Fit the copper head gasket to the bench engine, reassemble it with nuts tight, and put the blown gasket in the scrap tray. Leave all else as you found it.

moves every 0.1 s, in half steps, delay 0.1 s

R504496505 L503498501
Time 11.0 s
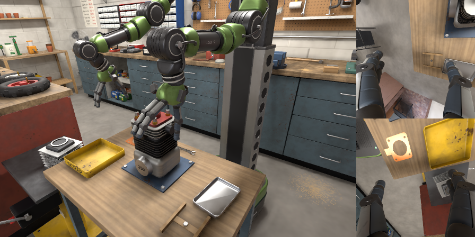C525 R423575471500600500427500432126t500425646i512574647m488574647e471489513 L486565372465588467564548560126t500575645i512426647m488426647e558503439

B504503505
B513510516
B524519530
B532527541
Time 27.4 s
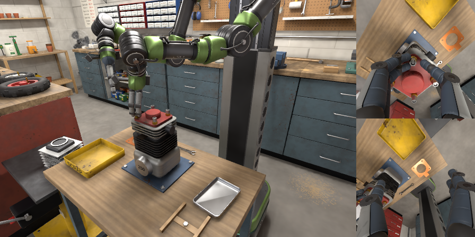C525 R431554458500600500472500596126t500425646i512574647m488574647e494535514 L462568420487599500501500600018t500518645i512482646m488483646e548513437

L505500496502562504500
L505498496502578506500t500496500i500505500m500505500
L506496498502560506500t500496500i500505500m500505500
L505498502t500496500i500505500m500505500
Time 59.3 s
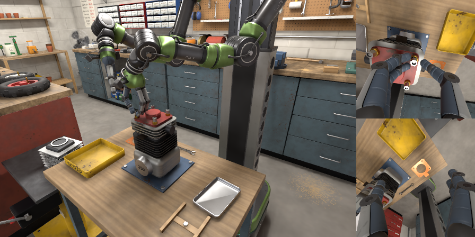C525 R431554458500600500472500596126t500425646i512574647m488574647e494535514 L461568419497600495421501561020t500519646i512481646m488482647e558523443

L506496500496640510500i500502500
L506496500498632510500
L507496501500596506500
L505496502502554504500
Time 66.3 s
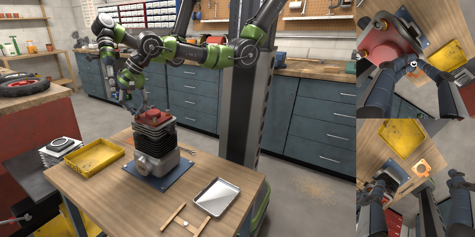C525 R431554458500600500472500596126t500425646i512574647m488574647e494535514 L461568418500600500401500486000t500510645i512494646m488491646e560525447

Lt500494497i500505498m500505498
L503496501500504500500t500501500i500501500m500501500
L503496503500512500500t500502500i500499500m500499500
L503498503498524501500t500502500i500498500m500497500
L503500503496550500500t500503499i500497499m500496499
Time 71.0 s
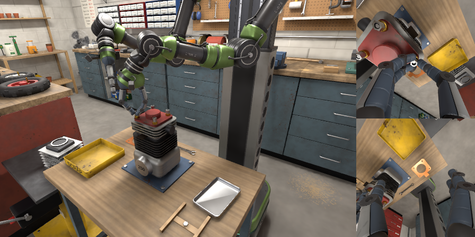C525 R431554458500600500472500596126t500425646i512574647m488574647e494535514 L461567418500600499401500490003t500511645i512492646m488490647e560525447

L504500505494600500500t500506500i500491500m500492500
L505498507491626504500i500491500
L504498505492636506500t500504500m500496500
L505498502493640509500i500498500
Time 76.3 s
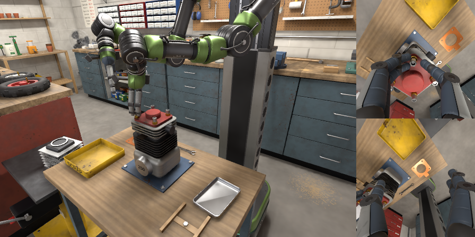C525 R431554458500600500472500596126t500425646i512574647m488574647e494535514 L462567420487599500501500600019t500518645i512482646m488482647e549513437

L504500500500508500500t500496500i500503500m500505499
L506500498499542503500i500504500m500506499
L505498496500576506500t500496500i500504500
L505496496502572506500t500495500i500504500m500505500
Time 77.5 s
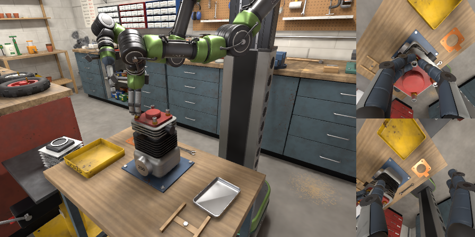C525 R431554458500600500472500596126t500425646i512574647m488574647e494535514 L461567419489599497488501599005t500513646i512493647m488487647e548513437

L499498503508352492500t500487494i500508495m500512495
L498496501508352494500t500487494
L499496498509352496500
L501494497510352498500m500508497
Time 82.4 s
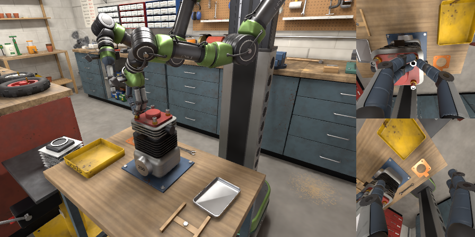C525 R431554458500600500472500596126t500425646i512574647m488574647e494535514 L461566419496600495426501567001t500509645i512491646m488490646e556521442

L501496497506408498500t500493497
L501496497506408498500
L504498498506408500500
L504496498507412501500
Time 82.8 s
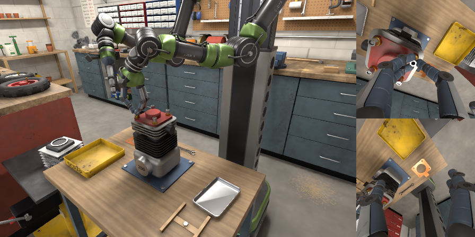C525 R431554458500600500472500596126t500425646i512574647m488574647e494535514 L460566418500600497402501521001t500508645i512491646m488490646e558523445

L504494498505436502500
L504490500
L504486500
L504484500
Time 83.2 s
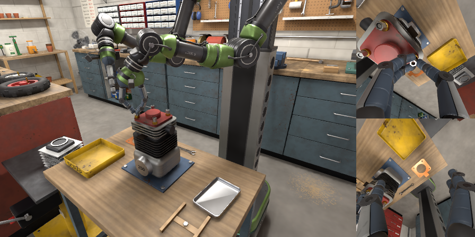C525 R431554458500600500472500596126t500425646i512574647m488574647e494535514 L460566418500600500401500487001t500509645i512492646m488490646e559525447

L503486501
hold
hold
hold
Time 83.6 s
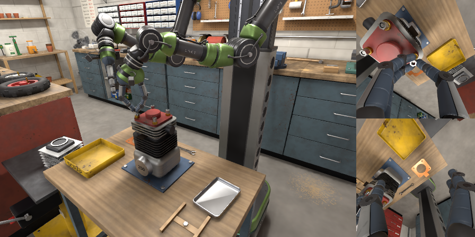C525 R431554458500600500472500596126t500425646i512574647m488574647e494535514 L460564418500600500401500486001t500508645i512491647m488490646e559525447

hold
L521484487500496500500
L539472473500492500500
L570468449500484500500
L593476433500480500500
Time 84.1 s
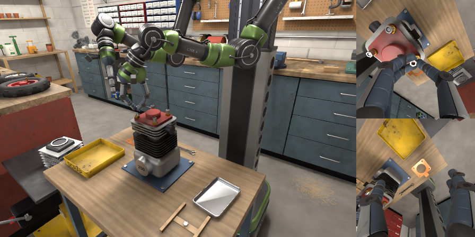C525 R431554458500600500472500596126t500425646i512574647m488574647e494535514 L464561416500600500401500484001t500508645i512491647m488490646e560525447

L609486419500476500500
L616498415499474498500
L614518415499474498500
L609540419499476498500
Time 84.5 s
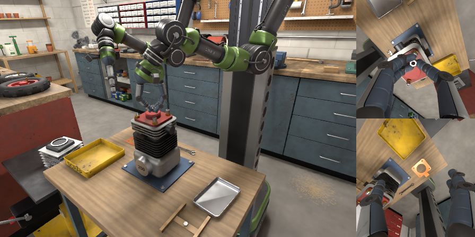C525 R431554458500600500472500596126t500425646i512574647m488574647e494535514 L481559403500600500404500471001t500508645i512491647m488490646e570530445

L599568426500478500500
L590586434500480500500
L579604441500482500500
L572614448497484499500
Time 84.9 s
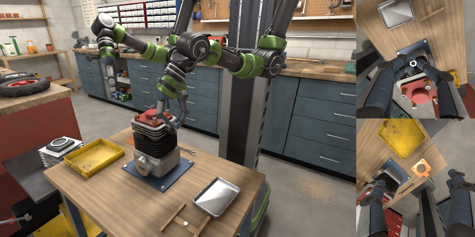C525 R431554458500600500472500596126t500425646i512574647m488574647e494535514 L496570391500600500409500459001t500508645i512491647m488490646e581535445

L566620451497486499500
L565620453498486501500
L563620454500486500500
L563620454500486500500
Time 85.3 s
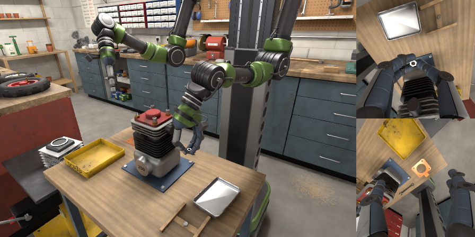C525 R431554458500600500472500596126t500425646i512574647m488574647e494535514 L507590383500600500412500452001t500508645i512491647m488490646e589537446

L563620454498488501500
L560614457498488501500
L551596466498490501500i500507497
L539572473498492501500
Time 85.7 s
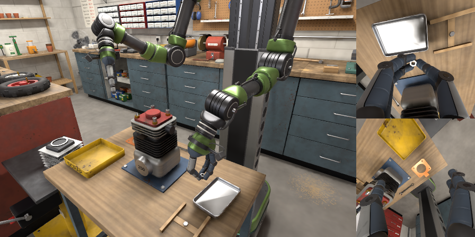C525 R431554458500600500472500596126t500425646i512574647m488574647e494535514 L517609376500600500416500446001t500508645i512492647m488490646e592538446

L525544483498494501500
L516524491
L507510497
hold
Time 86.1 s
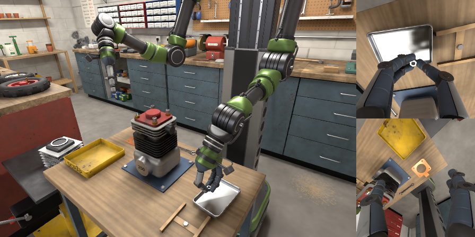C525 R431554458500600500472500596126t500425646i512574647m488574647e494535514 L521617373500600500418500443001t500508645i512492646m488490646e592538444

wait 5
L501498502
hold
hold
L500522500
L499542498
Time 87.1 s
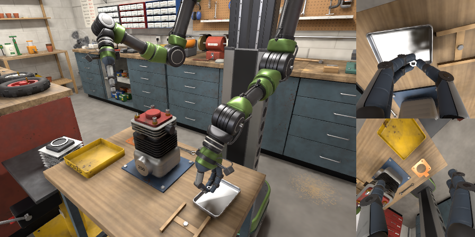C525 R431554458500600500472500596126t500425646i512574647m488574647e494535514 L521617373500600499418500443001t500508645i512492646m488490646e592538444

L499552498
L499544498
L500526500
hold
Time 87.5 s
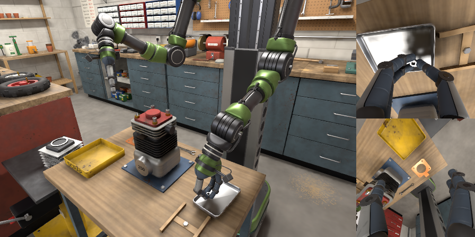C525 R431554458500600500472500596126t500425646i512574647m488574647e494535514 L520624372500600500418500443001t500508645i512492646m488490646e590537442

hold
hold
hold
hold
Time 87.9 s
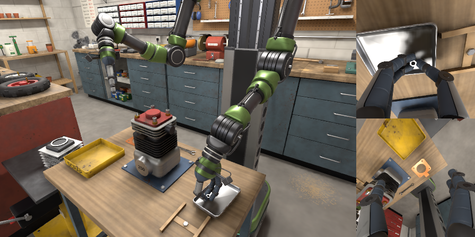C525 R431554458500600500472500596126t500425646i512574647m488574647e494535514 L520626373500600499418500443001t500508645i512492646m488490646e589536441

Lt500497499i500504498m500503499
Lt500499500i500501500m500501500
Lt500501500i500498500m500498500
Lt500503500i500497500m500497500
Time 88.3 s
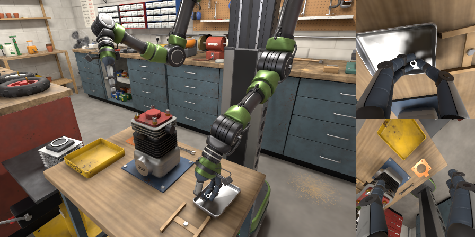C525 R431554458500600500472500596126t500425646i512574647m488574647e494535514 L520626373500600499418500443002t500509646i512491647m488489646e589536441

Lt500504500i500496500m500496500
Lt500509500i500491500m500492500
hold
Li500495500m500497500
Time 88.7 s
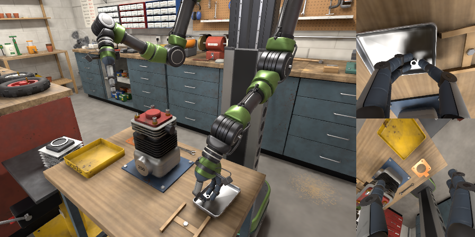C525 R431554458500600500472500596126t500425646i512574647m488574647e494535514 L520626373500600499418500443015t500516646i512485647m488483646e590536441

hold
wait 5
L503490501
L503476501
L503462501
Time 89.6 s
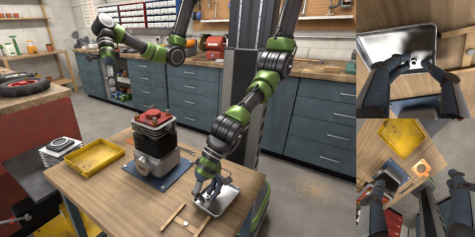C525 R431554458500600500472500596126t500425646i512574647m488574647e494535514 L520625373500600499418500443021t500519646i512482647m488481646e590536441

L501456502
L501462502
hold
L503490501502500499500
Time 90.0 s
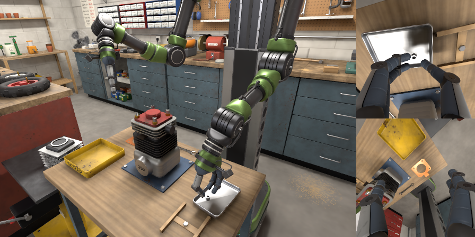C525 R431554458500600500472500596126t500425646i512574647m488574647e494535514 L520619373500600499418500443021t500519646i512482647m488481646e591537443

hold
hold
hold
hold
R503488501e497490499 L503488501e497490497
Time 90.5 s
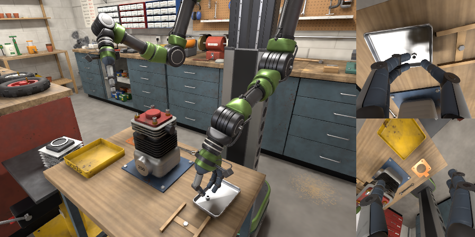C525 R431554458500600500472500596126t500425646i512574647m488574647e494535514 L520619373500600500418500443021t500519646i512482647m488481646e591537443

R503472501e497474499 L500472500e497474497
R503452501e497456497 L500452500e499458498
R503438501e494446496 L501438502e500448500
R503434501e494442496 L503432501e500446500
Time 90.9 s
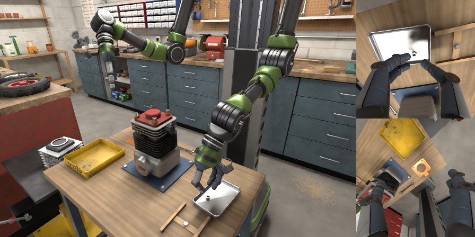C525 R431549458500600500472500596126t500425646i512574647m488574647e494532514 L520614373500600500418500443021t500519646i512482647m488481646e591534443

R503438501e495442498 L503438501e500444500
R503440501e497444497 L503442501e499444498
R503446501e499444498 L503448501e497444497
R501458502e503446501 L503458501e495444493
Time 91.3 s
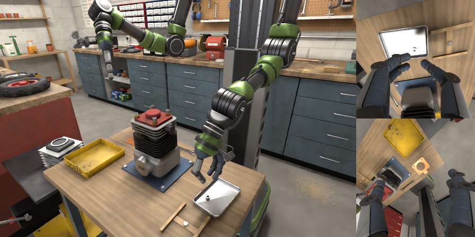C525 R431539458500600500472500596126t500425646i512574647m488574647e493523514 L520604373500600500418500443021t500519646i512482647m488481646e592526444

hold
hold
R503498501
L500498500
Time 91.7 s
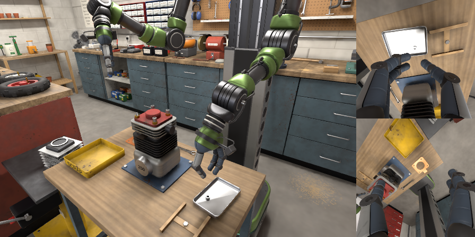C525 R431535458500600500472500596126t500425646i512574647m488574647e494517514 L521600373500600500418500443021t500519646i512482647m488481646e591519443

hold
hold
L492480516497518499500
L482462536496538500500
L467440557495564498500
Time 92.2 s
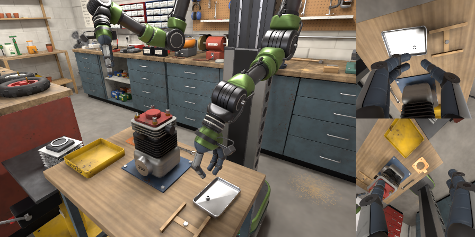C525 R431535458500600500472500596126t500425646i512574647m488574647e494517514 L520600373500600500417500444021t500519646i512482647m488481646e591519443

L458426572493580499500
L451416579493590499500
L450412584491594499500
L451412585491596499500
